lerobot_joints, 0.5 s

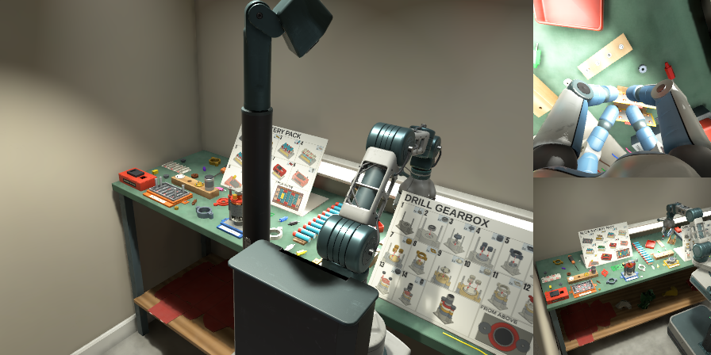R joints -35 35 34 79 -1 67 79, 651 89 94, 0 0 -100, 18 -98 0, 22, tips 0 -20 157, 21 0 158, 0 21 158, -21 0 158. Torso joints 576. Base. Camera -603 -274 791, 72 55 -41, 61 -79 1
{"j1.pos": -34.5, "j2.pos": 35.4, "j3.pos": 34.2, "j4.pos": 78.8, "j5.pos": -0.6, "j6.pos": 67.0, "j7.pos": 79.3, "grip.pos": 14, "thumb_x.pos": 0.0, "thumb_y.pos": -20.3, "thumb_z.pos": 157.4, "index_x.pos": 21.0, "index_y.pos": 0.0, "index_z.pos": 157.6, "middle_x.pos": 0.0, "middle_y.pos": 21.1, "middle_z.pos": 157.8, "ring_x.pos": -20.7, "ring_y.pos": 0.0, "ring_z.pos": 157.7, "t1.pos": 576.3, "forward.pos": 0.0, "left.pos": 0.0, "turn_left.pos": 0.0}

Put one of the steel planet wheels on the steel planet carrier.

{"j1.pos": -33.4, "j2.pos": 33.9, "j3.pos": 36.2, "j4.pos": 75.9, "j5.pos": -0.6, "j6.pos": 67.9, "j7.pos": 79.8, "grip.pos": 14, "thumb_x.pos": 0.0, "thumb_y.pos": -20.1, "thumb_z.pos": 157.8, "index_x.pos": 20.9, "index_y.pos": 0.0, "index_z.pos": 157.6, "middle_x.pos": 0.0, "middle_y.pos": 20.9, "middle_z.pos": 157.8, "ring_x.pos": -20.6, "ring_y.pos": 0.0, "ring_z.pos": 157.7, "t1.pos": 576.3, "forward.pos": 0.1, "left.pos": 0.0, "turn_left.pos": 0.0}
